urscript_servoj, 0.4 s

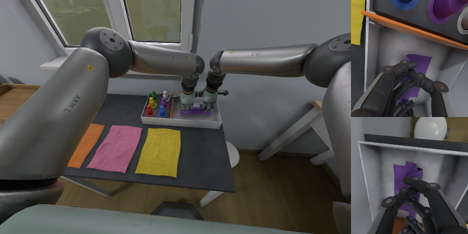R joints 111 14 -127 75 -58 18 -38, 677 -124 70, 18 2 -98, -97 -19 -18, 0, tips 0 9 139, 23 -5 141, 0 20 147, -23 -13 140. L joints 110 -5 -128 66 -59 24 -5, 655 -9 68, 17 3 -98, 97 18 18, 0, tips 0 6 139, 23 8 141, 0 -3 148, -23 12 140. Torso joints 606. Base. Head 5 48. Camera 135 6 570, 66 6 -75, 9 -100 0
servoj([1.9306, 0.2520, -2.2086, 1.3095, -1.0115, 0.3201, -0.6632]) # right
rq_move(255) # right
set_thumb([0.000, 0.009, 0.139]) # right
set_index([0.023, -0.005, 0.141]) # right
set_middle([0.000, 0.020, 0.147]) # right
set_ring([-0.023, -0.013, 0.140]) # right
servoj([1.9256, -0.0904, -2.2341, 1.1559, -1.0223, 0.4143, -0.0851]) # left
rq_move(255) # left
set_thumb([0.000, 0.006, 0.139]) # left
set_index([0.023, 0.008, 0.141]) # left
set_middle([0.000, -0.003, 0.148]) # left
set_ring([-0.023, 0.012, 0.140]) # left
set_torso([0.606])
set_base([0.000, 0.000, 0.0000])
set_head([0.0857, 0.8381])

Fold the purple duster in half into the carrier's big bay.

servoj([1.9642, 0.2766, -2.1941, 1.3296, -0.9883, 0.2729, -0.6597]) # right
set_thumb([0.000, 0.020, 0.131]) # right
set_index([0.023, -0.004, 0.141]) # right
set_middle([0.000, 0.005, 0.141]) # right
servoj([1.9424, -0.0856, -2.1867, 1.1396, -1.0733, 0.3425, -0.1165]) # left
set_thumb([0.000, -0.003, 0.134]) # left
set_index([0.023, 0.007, 0.141]) # left
set_middle([0.000, 0.013, 0.139]) # left
set_ring([-0.023, 0.013, 0.140]) # left
set_base([0.000, 0.000, -0.0004])
